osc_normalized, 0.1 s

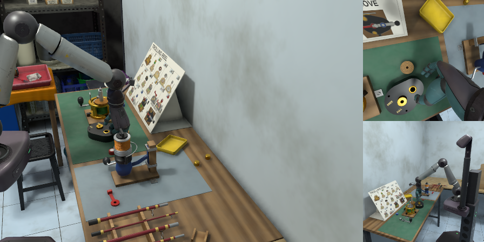R 443 224 52, -54 34 -77, 65 -41 -64, 59, tips 15 10 124, 23 84 126, 7 84 125, -10 40 66, -21 39 60. Base. Camera 639 -1053 794, 5 88 -48, 100 -5 3

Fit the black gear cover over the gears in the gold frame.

[-0.003, 0.004, 0.037, -0.011, -0.016, 0.048, 0.02, 0.000, 0.038, 0.000, 0.000, -0.035, 0.000, 0.000, -0.038, 0.000, 0.000, 0.000, 0.000, 0.000, 0.000, 0.000, 0.000, 0.000, 0.000]
